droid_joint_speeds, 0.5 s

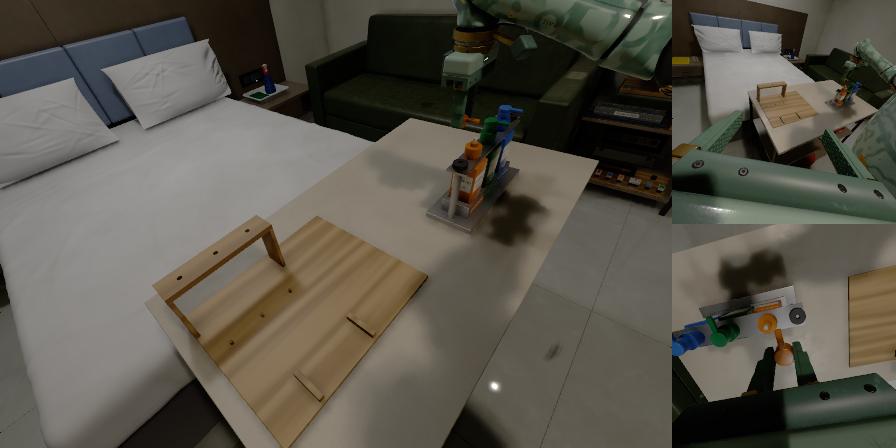R joints -45 39 77 101 116 -141 62, 70 -662 236, 1 0 -100, 75 66 1, 24. L joints 38 51 -25 125 -93 69 -54, 394 108 425, 14 -93 -35, -99 -13 -6, 110. Torso joints 435. Base. Camera 350 -117 509, -1 -74 -67, -99 12 -12

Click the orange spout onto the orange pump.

[0.12, -0.06, 0.01, -0.11, -0.15, 0.00, -0.17, 1.00, 0.00, 0.00, 0.00, 0.00, 0.00, 0.00, 0.00, 0.00, -0.001, 0.000, 0.000, 0.000]
